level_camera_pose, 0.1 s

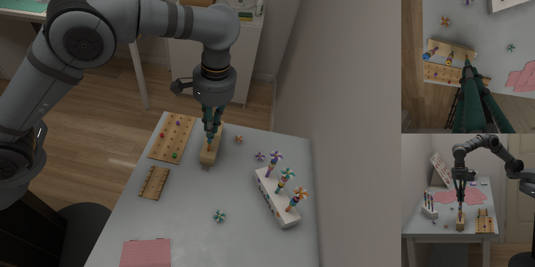R 34 500 434, -1 100 0, 71 1 -70, 13. Base. Camera 647, 1 77 64, 100 -1 0
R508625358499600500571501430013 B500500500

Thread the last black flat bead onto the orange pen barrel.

R508625359499600500571501430000
